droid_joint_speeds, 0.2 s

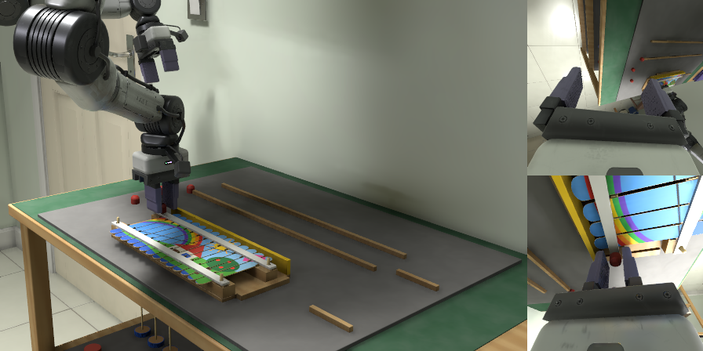R joints -28 17 -41 100 -7 -67 120, 85 -116 55, 0 0 -100, -96 -28 0, 24. L joints -33 24 14 123 50 -85 15, 223 330 236, 10 -38 -92, 22 -89 40, 94. Torso joints 657. Base. Camera -268 -1322 492, 41 87 -29, 91 -42 1

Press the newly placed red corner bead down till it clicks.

[0.00, 0.00, 0.00, 0.00, 0.00, 0.00, 0.00, 0.85, 0.00, 0.00, 0.00, 0.00, 0.00, 0.00, 0.00, 0.00, 0.000, 0.000, 0.000, 0.00]
